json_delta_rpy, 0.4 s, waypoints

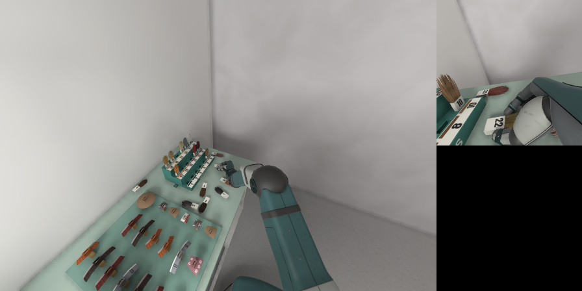R 622 488 12, 14 82 -56, 99 -17 0, 18, tips 16 21 125, 15 64 126, 7 44 71. Base. Head 26 39. Camera 17 210 731, 70 34 -63, 43 -90 0

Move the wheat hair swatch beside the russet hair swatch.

{"arm": {"position": {"x": 0.1, "y": 0.0, "z": 0.7}, "grip": 0.26, "thumb": {"thumb_x": 0.1, "thumb_y": -0.5, "thumb_z": 0.1}, "index": {"index_x": 0.0, "index_y": 10.7, "index_z": -0.2}, "middle": {"middle_x": 0.0, "middle_y": -0.1, "middle_z": 3.5}}, "base": {"forward": -0.1, "left": 0.0, "turn_left": 0.0}}
